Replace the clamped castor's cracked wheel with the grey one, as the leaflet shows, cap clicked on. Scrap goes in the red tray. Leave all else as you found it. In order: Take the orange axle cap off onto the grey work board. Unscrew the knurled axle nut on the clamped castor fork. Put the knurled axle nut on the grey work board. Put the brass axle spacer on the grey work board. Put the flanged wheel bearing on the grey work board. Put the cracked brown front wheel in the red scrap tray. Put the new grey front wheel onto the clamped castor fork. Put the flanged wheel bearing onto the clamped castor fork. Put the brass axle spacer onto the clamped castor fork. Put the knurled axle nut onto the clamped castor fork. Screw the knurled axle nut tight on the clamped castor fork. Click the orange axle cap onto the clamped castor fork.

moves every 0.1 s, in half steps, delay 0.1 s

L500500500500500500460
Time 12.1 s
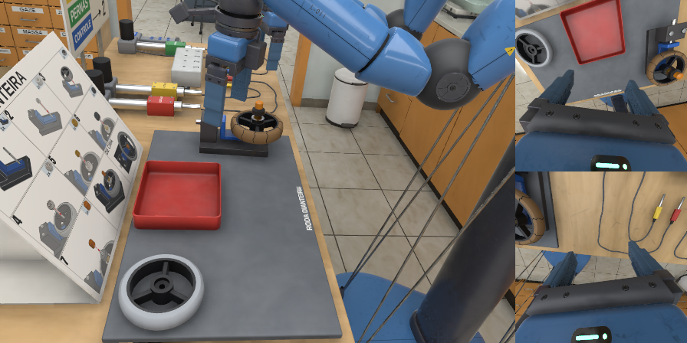C536 R516595511494600498463499593094e592560490 L497577405494600502535500594094e574546387

R499500506503502505500 L505502513502504502460
R496498519507504513500 L510504535507510505460
R495498532510508520500 L517508560510518510500
R493498542512510526500 L524510585516526515460
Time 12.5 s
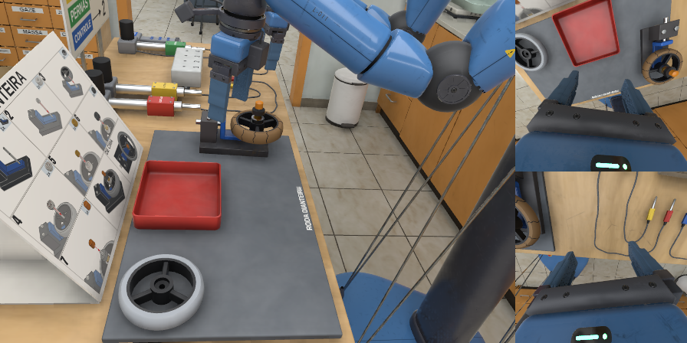C536 R515594514488599502466494594094e594561490 L498578410491599506540498592071e575547388

R492498549513510532500 L529512598518530517470
R492496549515510532500 L530514602518530519500
R493496542512510528500 L530514602516530519500
R493496532509508525500 L528514600517530521500
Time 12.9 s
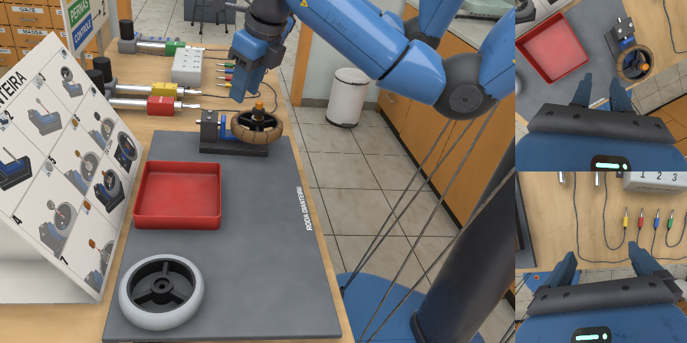C536 R513594524466593514476478595094e603563488 L505581432481596521560494580034e584552391

R494498520507504515500 L527514598517528523500
R498498509503502505500 L527512598515528523500
L524510585512524520500
L518508564510518516500
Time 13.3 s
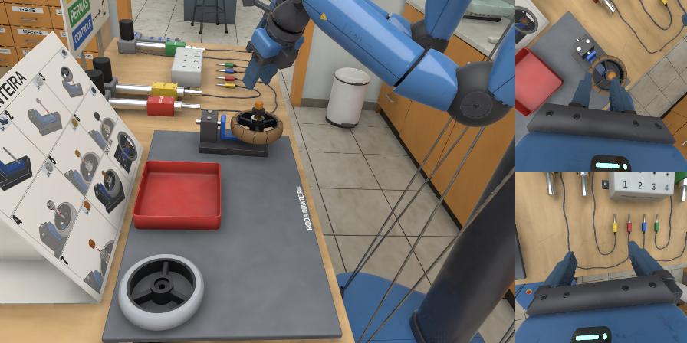C536 R512593528458589518482472594094e607563487 L511584454472589537576497564034e592555394

L510504539506510509500
L505502513503504503500
R500500498
L500500498
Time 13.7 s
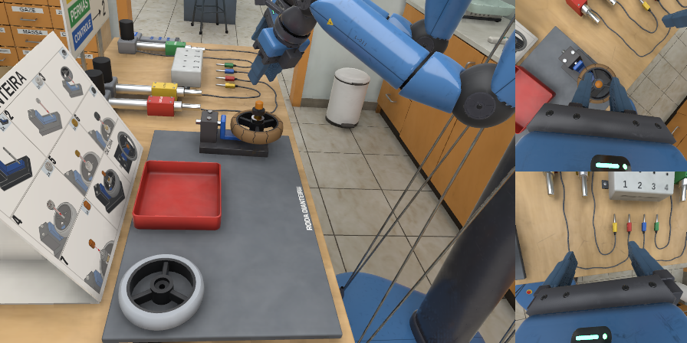C536 R512594528459589518481472594094e607563487 L513585460469586542581500559034e595556395

hold
L500510500
L500526500
L500538500
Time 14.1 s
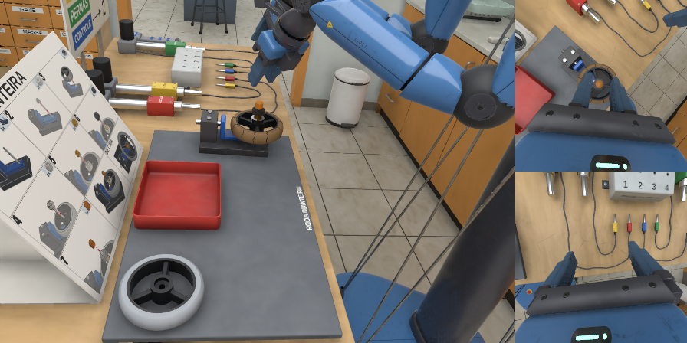C536 R512594528459589518481472594094e607563487 L512587460470586542581500559034e596556395

L500544500
L500540500
L500528500
L500516500
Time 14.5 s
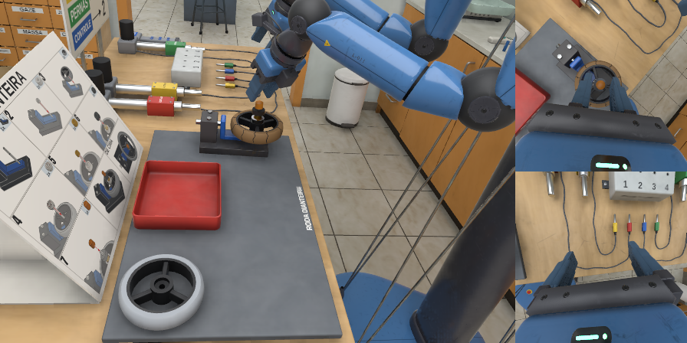C536 R512594528459589518481472594094e607563487 L512596460470586542581500559034e597557394

hold
hold
L500498498500500500466
hold
L500500500
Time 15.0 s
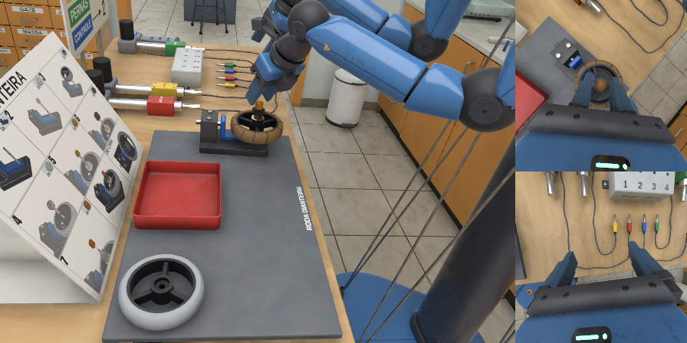C536 R512594528459589518481472594094e607563487 L512597460470586542581500559034e597557394

hold
hold
hold
hold
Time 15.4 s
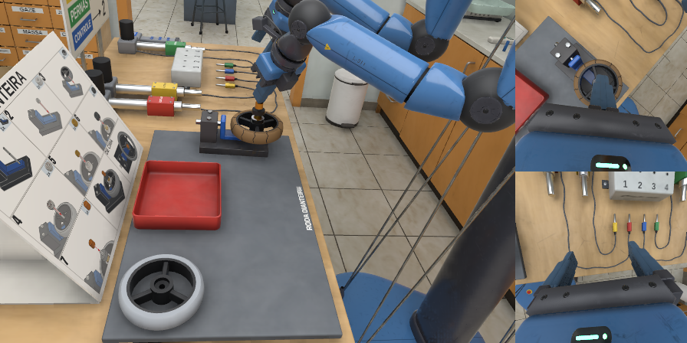C536 R513593528458589518482472594094e607563487 L513597460470586542581500559000e597557394

hold
hold
L500500500
hold
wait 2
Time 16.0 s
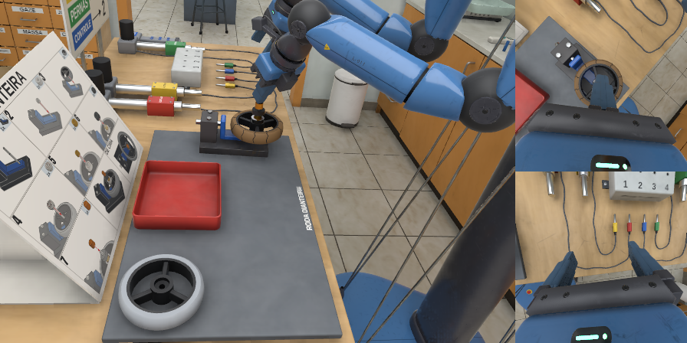C536 R512594528459589518481472594094e607563487 L512597460470586542581500559000e597557394

hold
L500500500500500500534
hold
hold
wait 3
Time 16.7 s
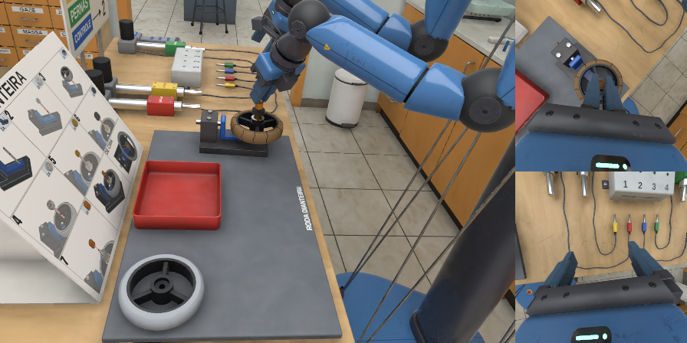C536 R512594528459589518481472594094e607563487 L512597460470586542581500559019e597557394

hold
hold
L500502502
L500508502
L502512502
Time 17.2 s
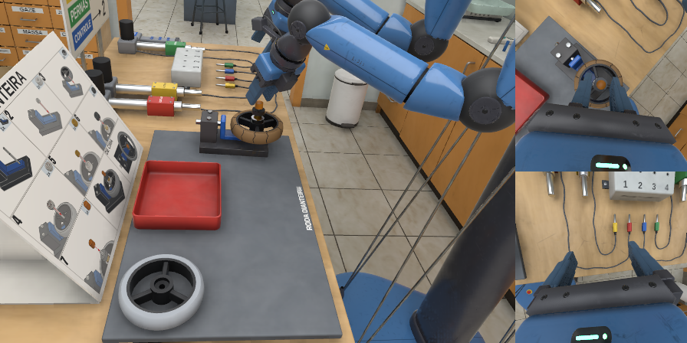C536 R512594528459589518481472594094e607563487 L512597460470586542581500559034e597557394

L502512502
L502510502
L500504500
hold
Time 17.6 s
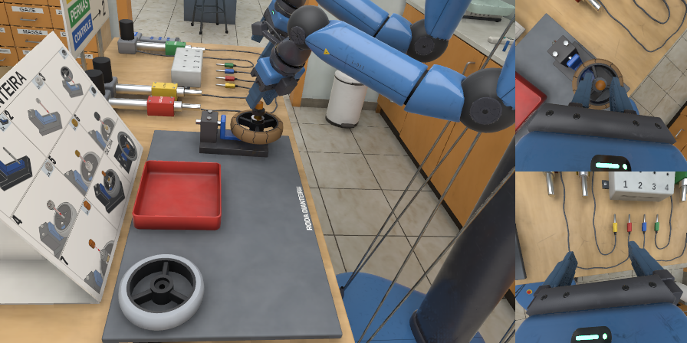C536 R512594528459589518481472594094e607563487 L513599461470586542581500559034e598557394

L500498500500500500466
hold
hold
hold
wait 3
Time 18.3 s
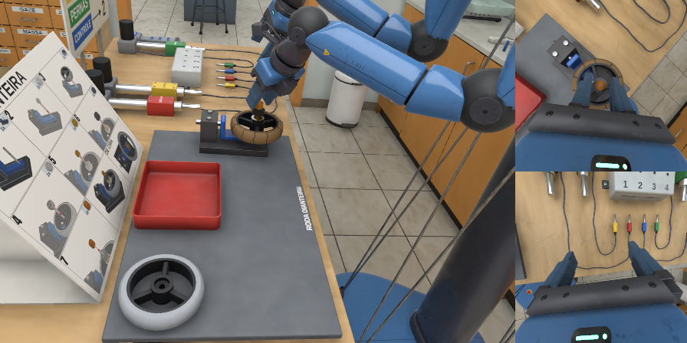C536 R512594528459589518481472594094e607563487 L513599461470586542581500559034e598557394

hold
hold
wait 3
L500490500
L500480500
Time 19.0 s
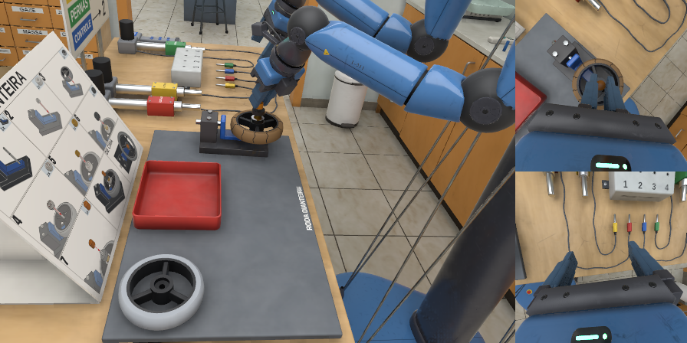C536 R512594528459589518481472594094e607563487 L513599461470586542581500559016e598557394

L500470500
L503472495
L513474475500498500500
L524478450500496500500
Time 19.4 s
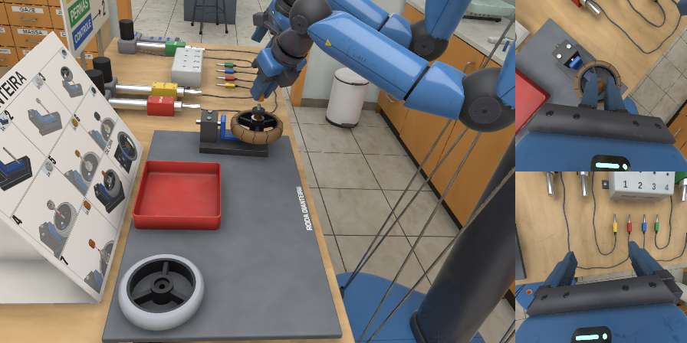C536 R512594528459589518481472594094e607563487 L513594460469586542581500559016e597557394

L536494429500496500500
L540516418500496500500
L534552429500494500500
L524584450500494500500
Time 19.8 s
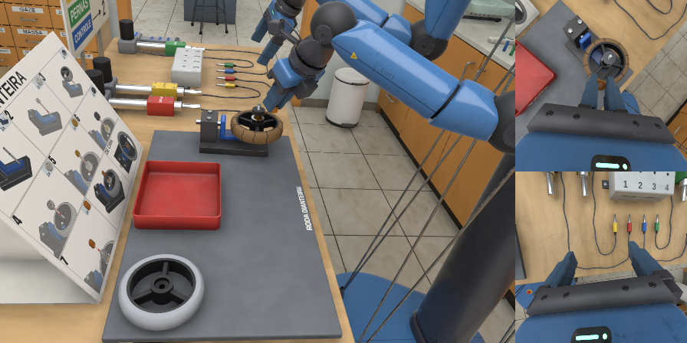C536 R512594528459589518481472594094e607563487 L521595444468585541578500562016e607561386

L514602470500494500500
L507604484500494500500
L503590493498494500500
L501570496
